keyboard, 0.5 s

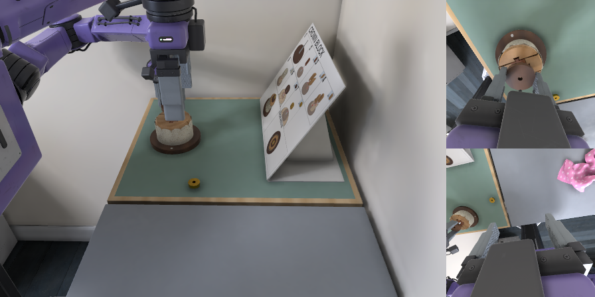R -77 271 512, 0 100 0, -3 0 -100, 94. L -158 496 887, 0 100 0, 84 0 -54, 53. Base. Camera 614, -2 59 81, 100 3 0

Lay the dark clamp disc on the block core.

L> f15 x7
